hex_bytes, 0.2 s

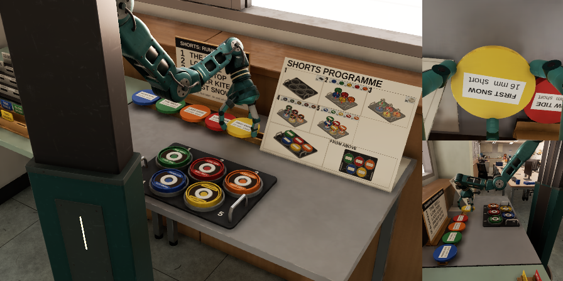R 81 886 1507, 1 100 0, -52 0 85, 99, tips 0 -58 153, 51 29 152, -49 29 153. Base. Camera 954, -1 53 85, 100 2 0

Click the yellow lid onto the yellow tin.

9B36BE7FD7FE7FA7E76ED8008008008008008007F47FF7FF800800800
